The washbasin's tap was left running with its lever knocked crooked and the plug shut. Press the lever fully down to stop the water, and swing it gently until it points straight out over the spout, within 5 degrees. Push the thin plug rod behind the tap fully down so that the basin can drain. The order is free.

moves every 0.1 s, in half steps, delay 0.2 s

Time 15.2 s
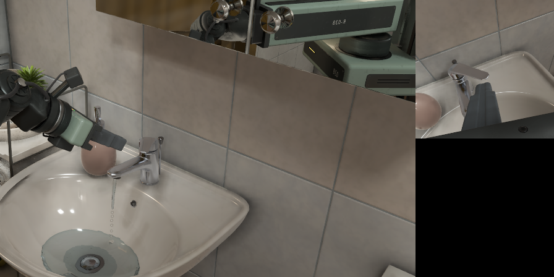C528 R468625471559558557570500428000e425587409

hold
hold
hold
hold
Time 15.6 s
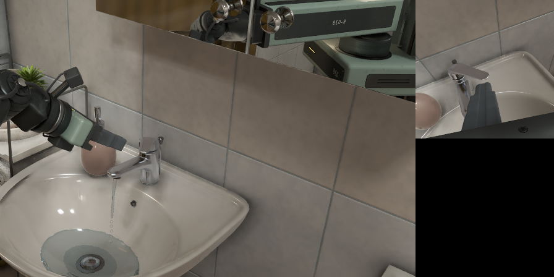C528 R468625471559558557570500428000e425587409

hold
hold
hold
hold
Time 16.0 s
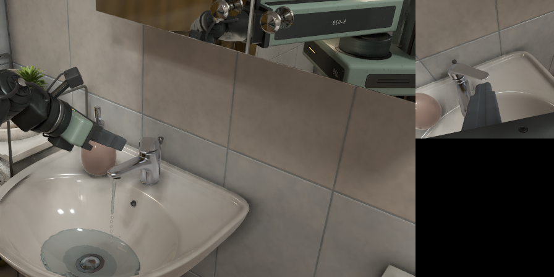C528 R468625471559558557570500428000e425587409

hold
hold
hold
hold
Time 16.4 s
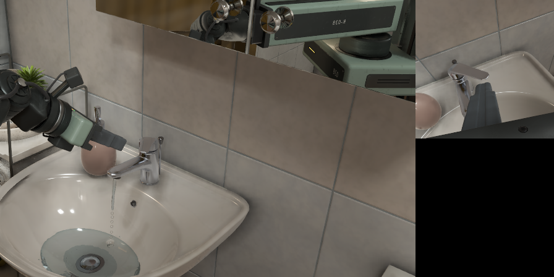C528 R468625471559558557570500428000e425587409

hold
hold
hold
hold
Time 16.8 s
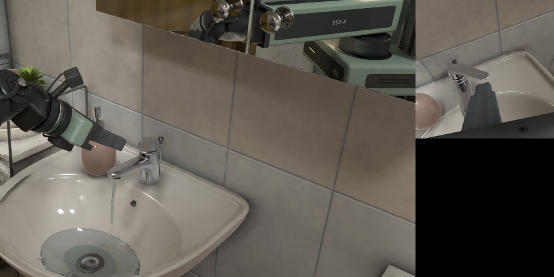C528 R468625471559558557570500428000e425587409

hold
hold
hold
hold
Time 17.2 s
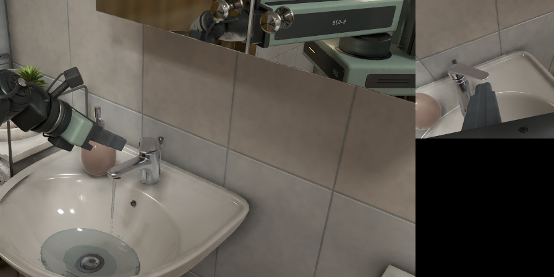C528 R468625471559558557570500428000e425587409

hold
hold
hold
hold
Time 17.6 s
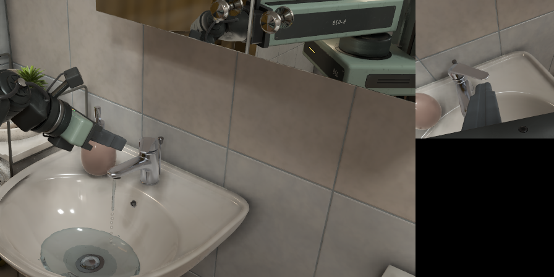C528 R468625471559558557570500428000e425587409

hold
hold
hold
hold
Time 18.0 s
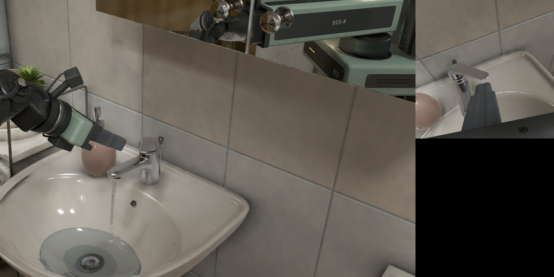C528 R468625471559558557570500428000e425587409

hold
R508500510
R518502524
R534508545497500504500
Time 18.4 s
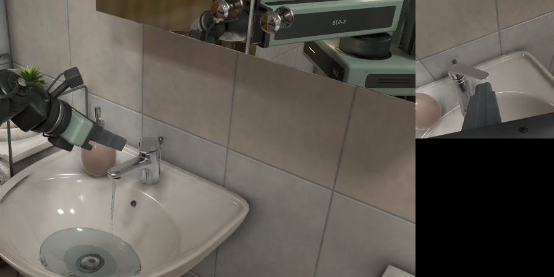C528 R469625472559558557570500428000e425587409

R546514557495500505500
R545522553492498509500
R532526538490498510500
R517526519490500510500
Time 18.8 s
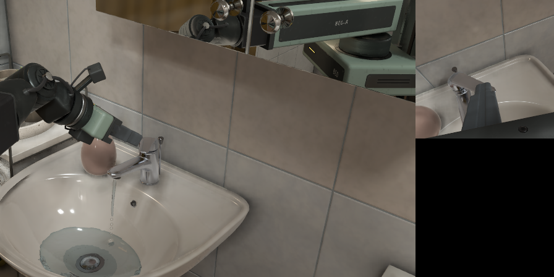C528 R477628482556562555570500428000e434587422

R506524503490500510500
R501520496492500509500
R501518496493500507500
R501514496495500507500
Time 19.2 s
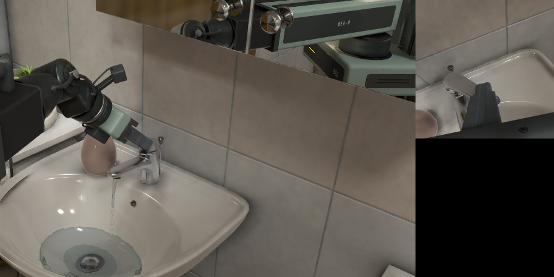C528 R479633484551570550570500429000e439587427

R500512498495500505500
hold
hold
hold
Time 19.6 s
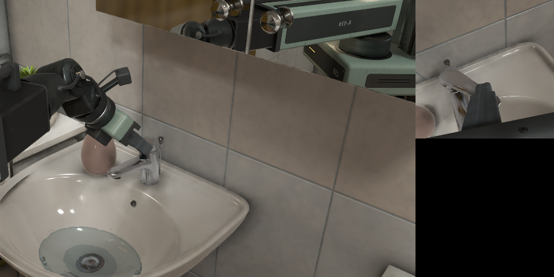C528 R479635484549572549570500429000e440587428

hold
hold
hold
hold
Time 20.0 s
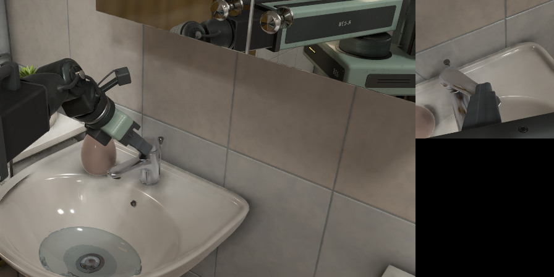C528 R479635484549572549570500429000e440587428

hold
hold
R498504500
R492504501500500502500
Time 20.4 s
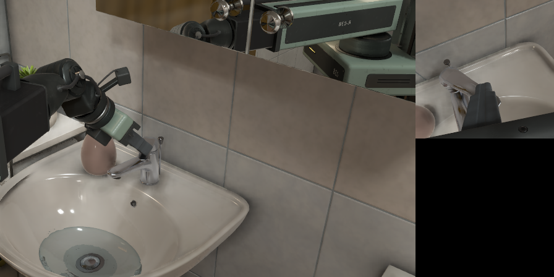C528 R479635484549572549570500429000e440587428

R484504501500498502500
R477504502498496500500
R473504505498494500500
R470504509498494502500
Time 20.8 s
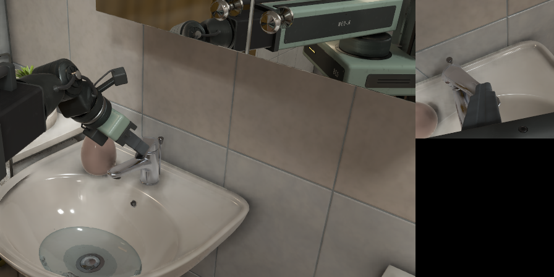C528 R476635484549572550571500430000e438587427

R470504511500494502500
R469504515500494502500
R473504515
R477504514500496502500
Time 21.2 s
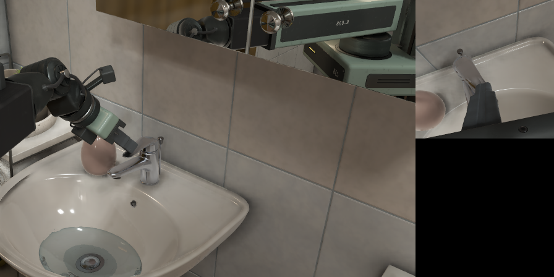C528 R470635486546572552574500433000e434587427

R483504513
R490504510
R495504507498498500500
hold
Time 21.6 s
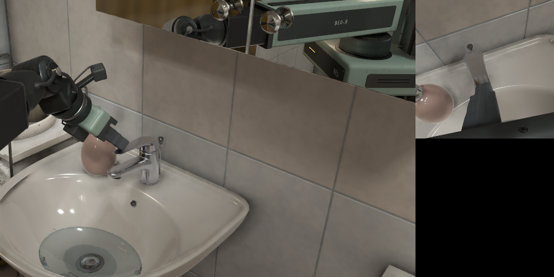C528 R466635488545572552575500434000e431587429

hold
R501504504500500502500
hold
hold
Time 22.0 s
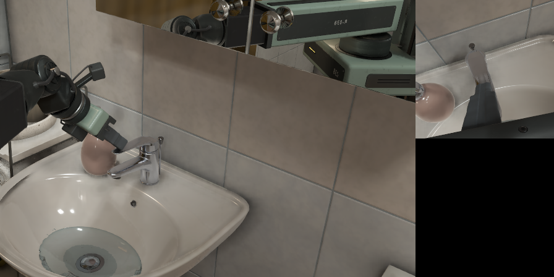C528 R466635488545572552576500435000e431587429

hold
hold
hold
hold
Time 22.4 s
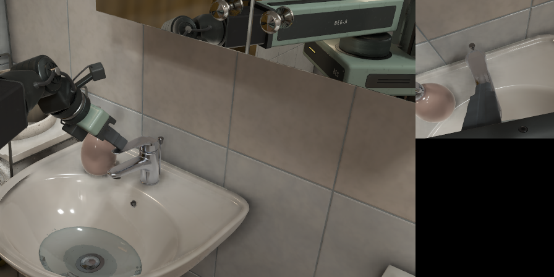C528 R466635488545572553576500435000e431587429

hold
hold
R503492505505500497500
R508482512510500492500
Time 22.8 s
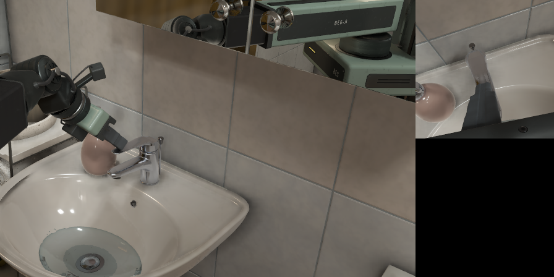C528 R466635488545572553576500435000e431587429

R524474535512496490500
R540476558510494492500
R555488577505492495500
R558500582500490500500
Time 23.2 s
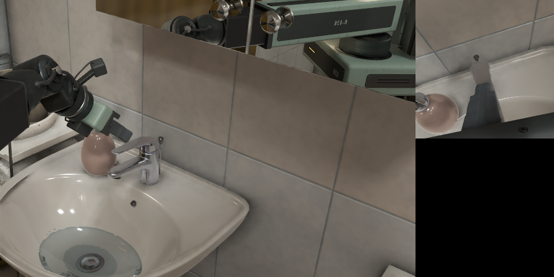C528 R472631497548565559578500437000e434587432

R557518579493488507500
R550534572484490511500
R535542553479494514500
R521544530476498518500
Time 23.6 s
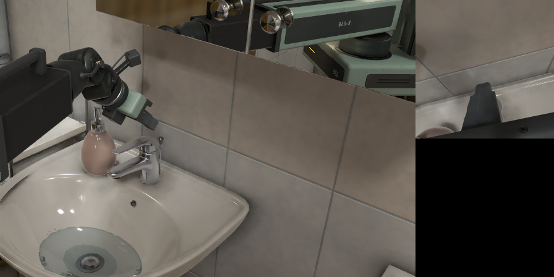C528 R482634512541571557582500442000e448587450

R508536512481500515500
R502526502484500511500
R500520500486500510500
R500518500488500508500
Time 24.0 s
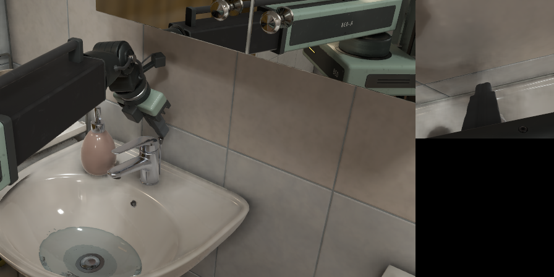C528 R485642516532582547582500443000e456587461

R502514500491500506500
R502510500493500505500
R502508500495500503500
R502506500495500503500
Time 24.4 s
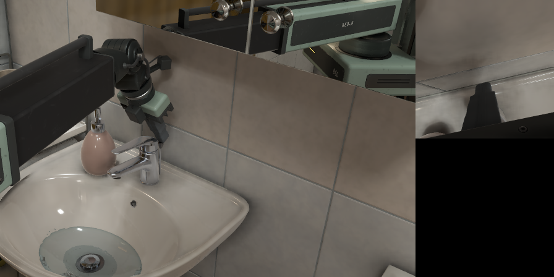C528 R485645516528587541582500443000e459587465

hold
hold
hold
hold
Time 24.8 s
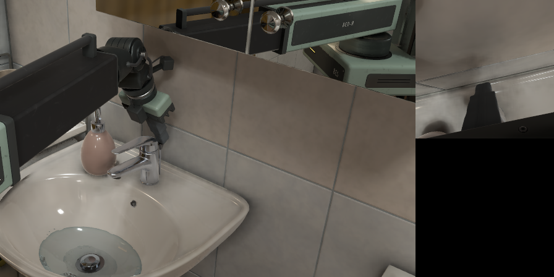C528 R485645516527588539582500443000e460587467

hold
hold
R500496500505500497500
R500488500509500494500
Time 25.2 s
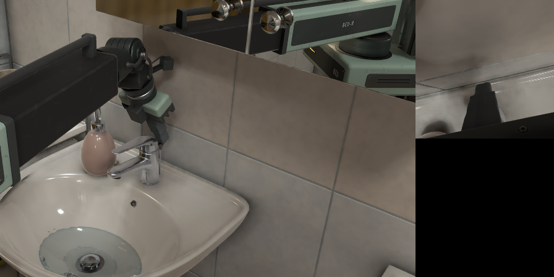C528 R485645516527588539582500443000e460587466

R498472498519500487500
R497458495526500482500
R494450489528500481500
R489446484528502479537
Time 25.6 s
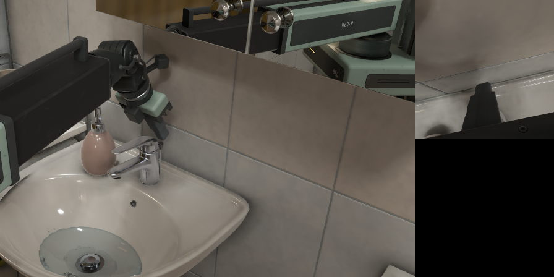C528 R485640516534580550582500443000e455587459

R477442469528502479500
R467440457528500481540
R460440442526500480540
R455442435524502482540
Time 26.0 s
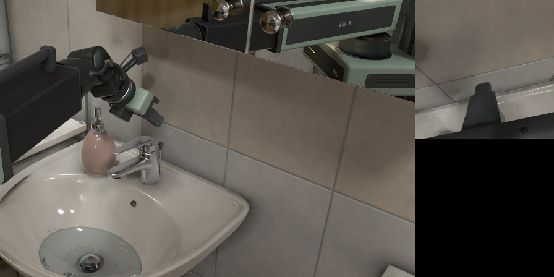C528 R480629509544563564582500443015e445587443

R450446430523502484540
R450450428521502486540
R450458430516500489530
R455464437514500490500
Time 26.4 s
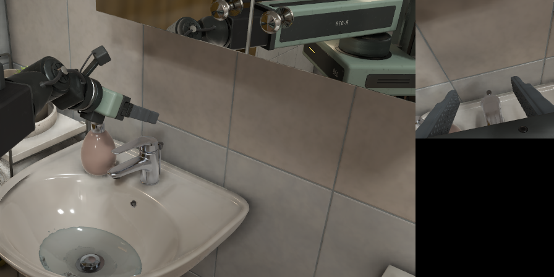C528 R470618495551546572581500442095e431587422

R468474453509500494500
R481486470505500495500
R490494488
hold
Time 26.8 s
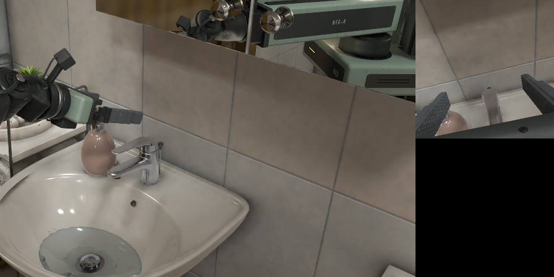C528 R463613484553539575582500442110e424587409

hold
hold
hold
hold
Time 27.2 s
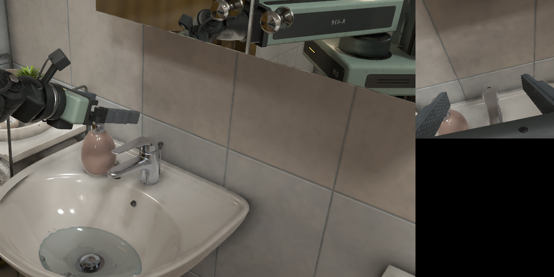C528 R463612484554538575582500442110e423587409

hold
hold
hold
hold
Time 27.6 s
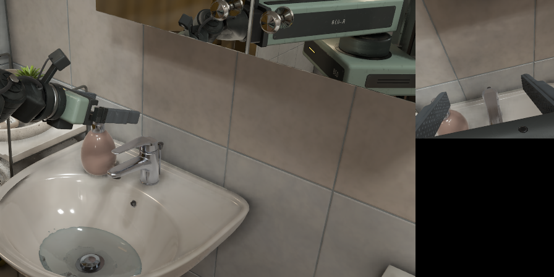C528 R463612484554538575582500442110e423587409

hold
hold
hold
hold
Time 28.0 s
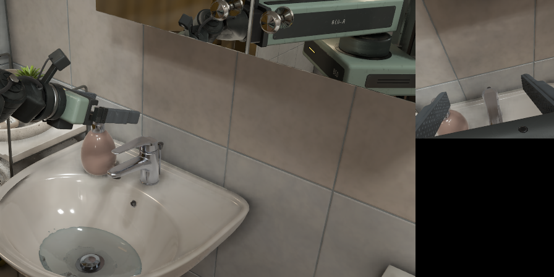C528 R463612484554538575582500442110e423587409

hold
hold
hold
hold
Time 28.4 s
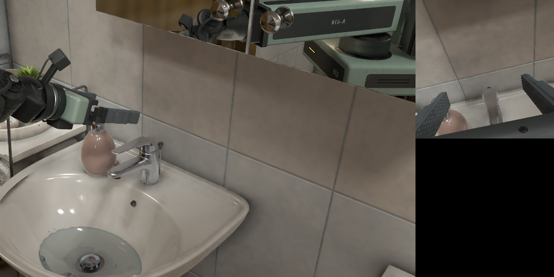C528 R463612484554538575582500442110e423587409

done
